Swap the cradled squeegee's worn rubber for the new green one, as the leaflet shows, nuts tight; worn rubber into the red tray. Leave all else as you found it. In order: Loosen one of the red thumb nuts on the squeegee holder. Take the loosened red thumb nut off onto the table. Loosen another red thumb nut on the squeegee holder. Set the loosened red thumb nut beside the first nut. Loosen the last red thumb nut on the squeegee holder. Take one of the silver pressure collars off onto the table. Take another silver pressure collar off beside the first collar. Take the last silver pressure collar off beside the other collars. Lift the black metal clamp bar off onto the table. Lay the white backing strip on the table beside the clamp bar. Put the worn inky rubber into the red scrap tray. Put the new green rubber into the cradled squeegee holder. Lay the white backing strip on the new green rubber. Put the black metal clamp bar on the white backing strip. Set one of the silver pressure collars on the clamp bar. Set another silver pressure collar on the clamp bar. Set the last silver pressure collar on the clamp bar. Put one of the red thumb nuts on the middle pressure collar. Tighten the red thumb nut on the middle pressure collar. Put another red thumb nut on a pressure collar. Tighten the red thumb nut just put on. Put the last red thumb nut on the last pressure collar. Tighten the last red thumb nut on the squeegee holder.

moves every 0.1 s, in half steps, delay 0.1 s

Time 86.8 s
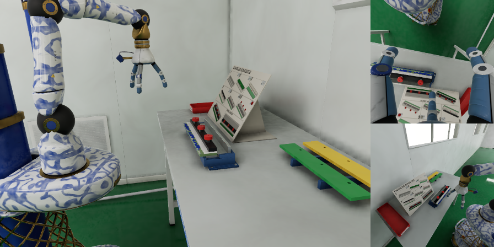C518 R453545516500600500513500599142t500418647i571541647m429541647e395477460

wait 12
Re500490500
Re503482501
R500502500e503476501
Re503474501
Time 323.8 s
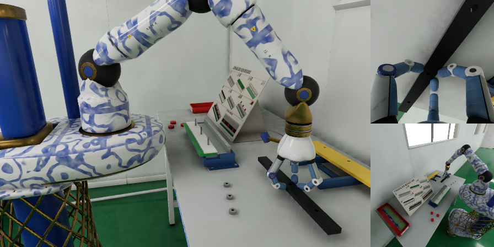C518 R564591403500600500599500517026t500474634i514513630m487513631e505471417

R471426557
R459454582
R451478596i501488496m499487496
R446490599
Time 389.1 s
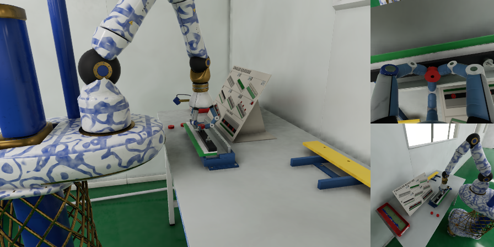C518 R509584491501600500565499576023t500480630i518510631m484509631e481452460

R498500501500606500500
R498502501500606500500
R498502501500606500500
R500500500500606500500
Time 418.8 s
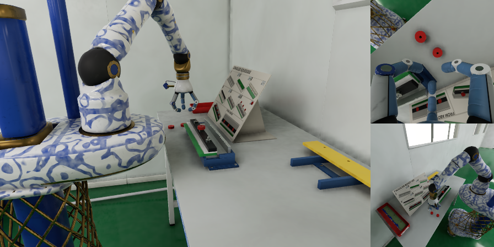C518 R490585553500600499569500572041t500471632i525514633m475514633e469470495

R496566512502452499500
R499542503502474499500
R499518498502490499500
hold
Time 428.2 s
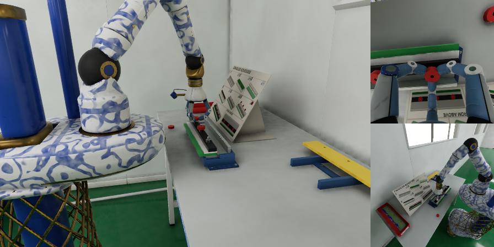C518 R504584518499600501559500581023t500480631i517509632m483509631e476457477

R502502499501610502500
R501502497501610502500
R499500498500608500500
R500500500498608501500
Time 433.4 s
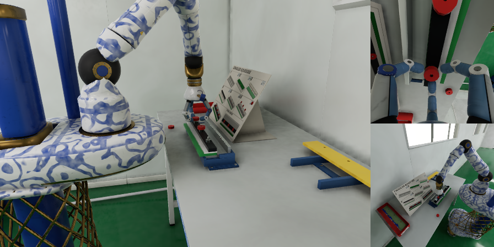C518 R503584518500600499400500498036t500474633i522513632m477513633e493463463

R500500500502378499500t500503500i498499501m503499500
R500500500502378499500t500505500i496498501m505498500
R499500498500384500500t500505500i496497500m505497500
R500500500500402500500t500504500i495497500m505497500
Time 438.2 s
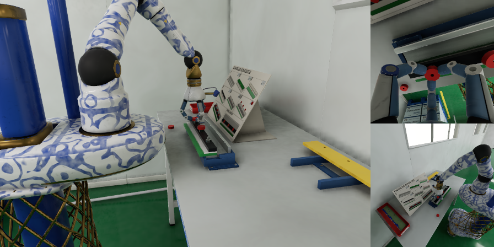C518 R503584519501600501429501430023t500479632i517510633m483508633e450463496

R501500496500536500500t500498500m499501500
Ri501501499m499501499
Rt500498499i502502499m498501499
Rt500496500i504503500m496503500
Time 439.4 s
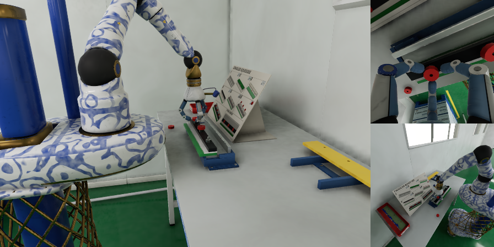C518 R503584519501600500449500414036t500474633i522513633m477514633e453462494

R502498499500380500500
R502498499501380502500
R500500500499380503500
R500500500498380501500
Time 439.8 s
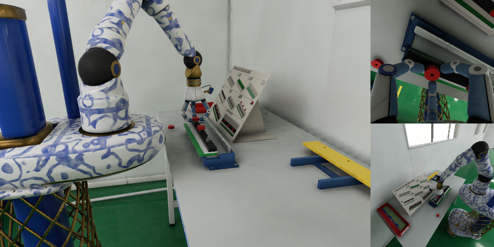C518 R503584518501600500534500406036t500474633i522513633m477514633e461459488

R500500500498382501500
R500498500499382503500
R500498500499380503500
R500500500501380502500
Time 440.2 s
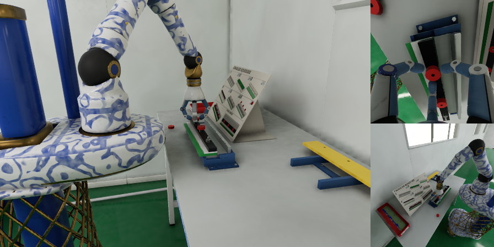C518 R503584518501600500594499466036t500474633i522513633m477514633e467457483

R500500500500380500500
R500500500500380500500
R500500500499380503500
R500498500499382503500
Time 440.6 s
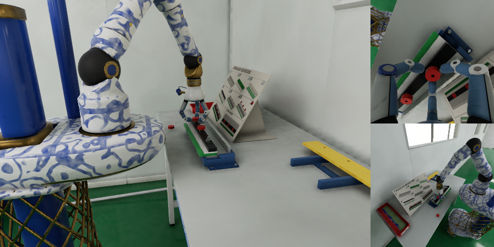C518 R503584518501600500585499552036t500474633i522513633m477514633e474457478

R500498500500382500500
R500500500500380500500
R500500500498380501500
R500500500499382503500
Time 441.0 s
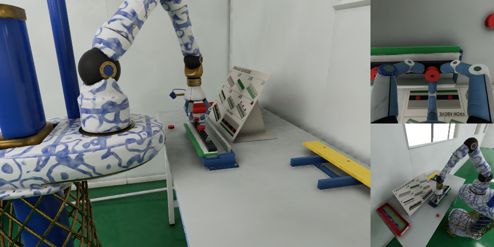C518 R503584518501600500514500599036t500474633i522513633m477514633e481458473

R500500500501380502500
R500500500500380500500
R500500500500380500500
R500500500500380500500
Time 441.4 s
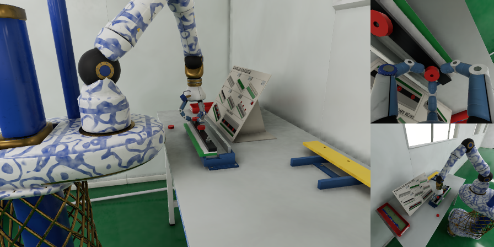C518 R503584518500600499432501574036t500474633i522513633m477514633e488460467

R500498500500382500500
R498500501500382500500
R500500500500380500500
R500500500500380500500
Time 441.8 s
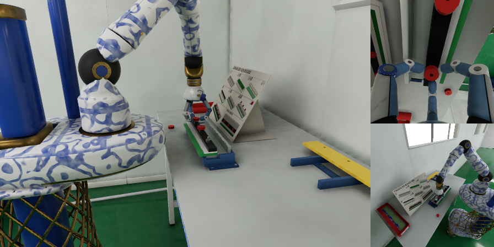C518 R503584518500600499400500495036t500474633i522513633m477514633e495464462

R500498500500380500500t500503500i498498500m502498500
R500500500500380500500t500505500i496497500m504497500
R500500500501384502500i496497500m504497500
R500500500503402501500t500504500i495497500m504498500
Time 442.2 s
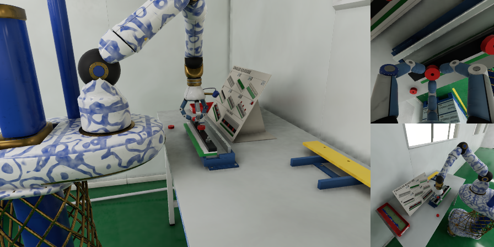C518 R503584518500600499441500420030t500478633i520512633m480512633e502469456

R500500500502426499500t500498500i500500499m505498500
R497500499500460500500m504498500
R498500501500486500500t500500499i498499499m501500499
Rt500505498i493496497m504498497
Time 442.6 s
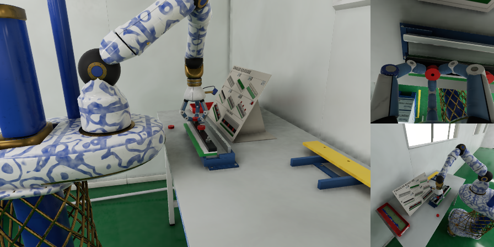C518 R503584518500600500482500402028t500477633i520512633m483509633e504471454

Rt500508496i489493494m508496494
R500498500t500508496i488492493m510494493
R500498500500506500500
R500498500500528500500t500505497i490494494m508496495
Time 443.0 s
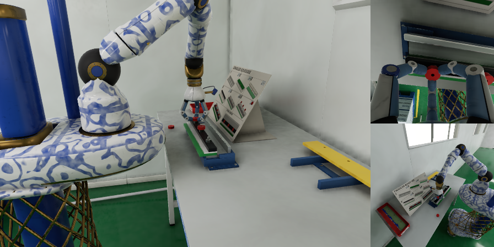C518 R503584518500600500481500402023t500480632i518511632m484509632e504471454

R501498502500554500500t500504498i492495496m507497496
R501498502500586500500
R501498502500608500500t500505497i491494494m508496495
R501500502498618501500i489494494m509495495
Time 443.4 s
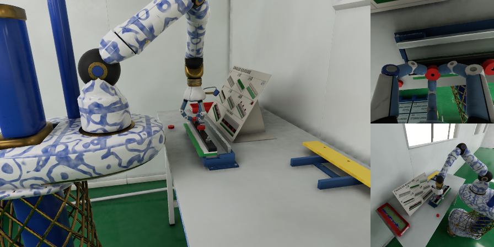C518 R503584518500600500438500421024t500480632i518511633m484509632e500467458

R501500502498620501500t500506496i488493493m510495494
R501500502500620500500i488494493
R501500502500620500500m509495494
R501500502500620500500
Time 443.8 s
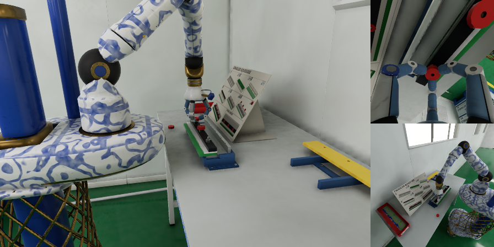C518 R503584518500600500400500497023t500480632i518510632m484509632e493463463

R503500501500620500500
R503500501500620500500
R503500501500620500500
R502500499500618500500
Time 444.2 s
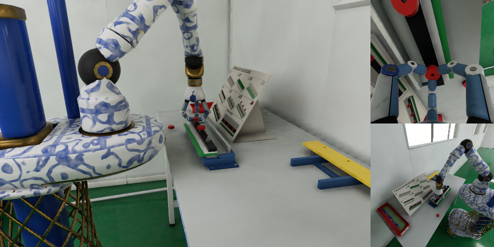C518 R504584518500600500435500576023t500480632i518510632m484509632e486460469

R502500499500618500500
R502500499500620500500
R502500499500620500500
R504500499500620500500
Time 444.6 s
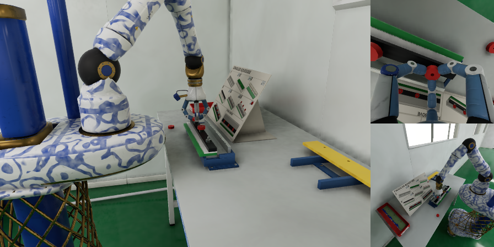C518 R504584518500600500516500599023t500479632i518510632m484508632e480458474

R503500497500620500500
R501500497500620500500
R501500497500620500500
R501500497499620498500
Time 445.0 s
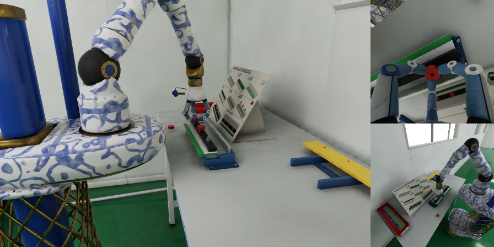C518 R504584518500600500587500550023t500479632i518510632m484508632e474457479

R501500497499620498500
R501500497499620498500
R501500497500620500500
R501500497499620498500
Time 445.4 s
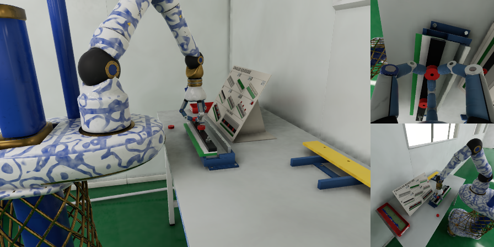C518 R503584518500600500594500465023t500479632i517510632m484508632e467458484

R501500497499620498500
R501500497499620498500
R501500497499620498500
R501502497499620498500
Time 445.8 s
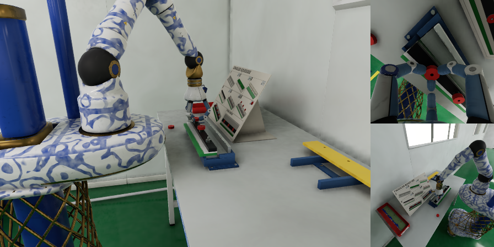C518 R503584518500600500533500405023t500479632i517510632m483507632e460459489

R501502497499620498500
R501500497499620498500
R502500499499616498500t500506497i492496495m508498496
R504500499499598498500t500502499i497499499m503499499
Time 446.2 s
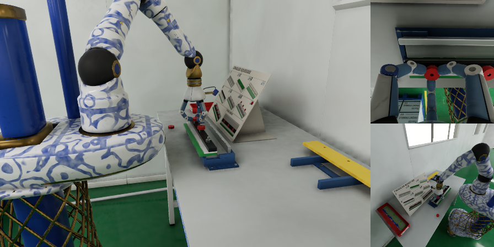C518 R503584519500600500448500415024t500479632i517510632m483508632e453463495

R503500497499574498500t500499500i501500500m500499500
R503500497500542500500t500498500m499500500
R501502497t500497500i502500499m499500499
Rt500497500i502501499m498500499
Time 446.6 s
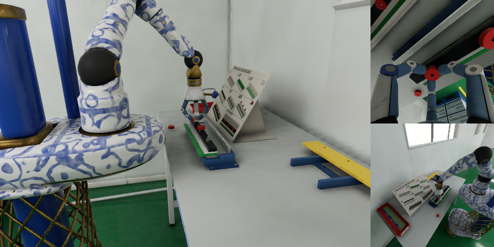C518 R503584519500600500416500446027t500478632i518511633m481509633e450464497

Rt500496500i503502500m497501499
Rt500498500
R499500498i502501500
Ri502501500m499502500
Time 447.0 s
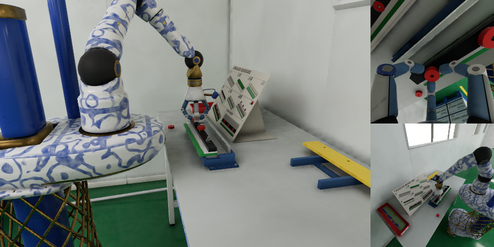C518 R503584519500600500416500446033t500474632i521513632m478510632e450464497

R499500496
Rm500502500
Rm500502500
Rt500500501m500501501
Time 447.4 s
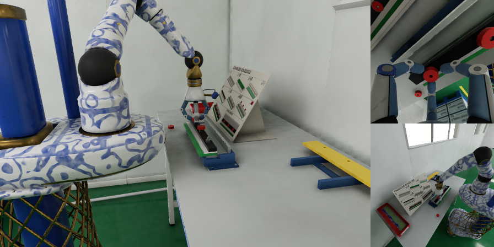C518 R503584518500600500416500446036t500474632i522513632m478513632e450464497

hold
R500500500500486500500
R500500500500460500500
R500500500500428500500
R500500500500402500500
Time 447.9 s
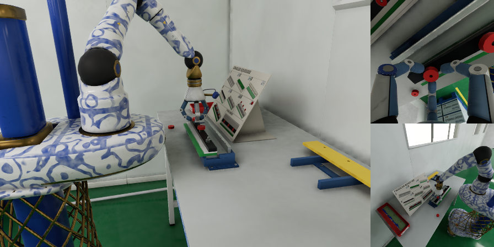C518 R503584518500600500428500430036t500474633i522513632m478513633e452463495

R500498500498386501500
R500498500499380503500
R500498500501380502500
R500500500501380502500
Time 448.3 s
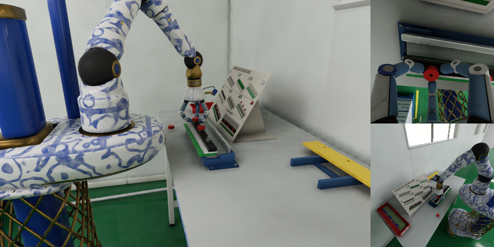C518 R503584518500600499503499400036t500474633i522513632m478513633e459460490

R500500500501380502500
R500500500500382500500
R500498500500382500500
R500498500499380503500
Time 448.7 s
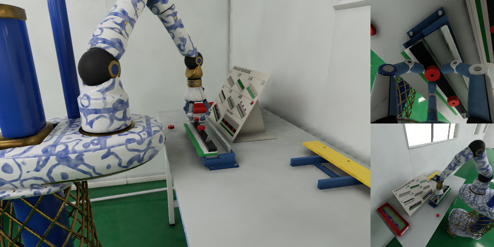C518 R503584518501600500579499439036t500474633i522513632m478513633e466458485

R500500500499380503500
R500500500501380502500
R500500500501380502500
R500500500500380500500
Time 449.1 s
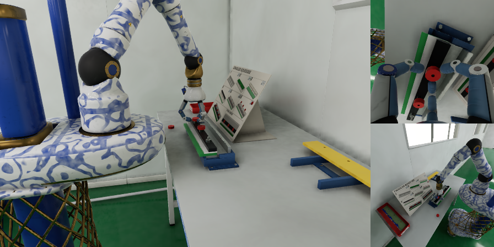C518 R503584518500600500597500523036t500474633i522513632m478513633e473457479

R500500500500382500500
R500498500500382500500
R500498500499380503500
R500500500499380503500
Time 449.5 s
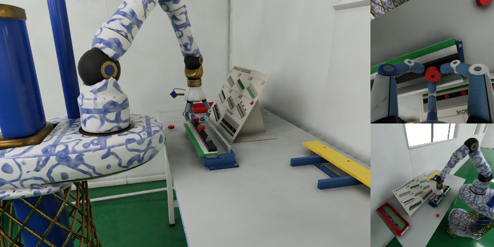C518 R503584518501600500544500590036t500474633i522513632m478513633e479458474

R500500500500380500500e527506480
R500500500500380500500
R498500501500382500500
R500500500500382500500
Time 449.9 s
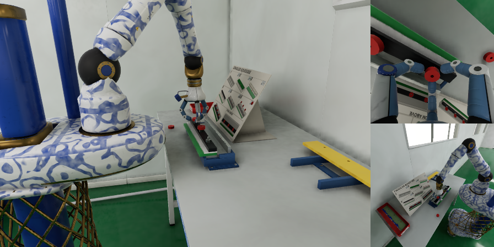C518 R503584518500600499459501591036t500474633i522513632m478513633e485459469

R500500500500380500500
R500498500500380500500
R500500500500380500500
R500500500500380500500
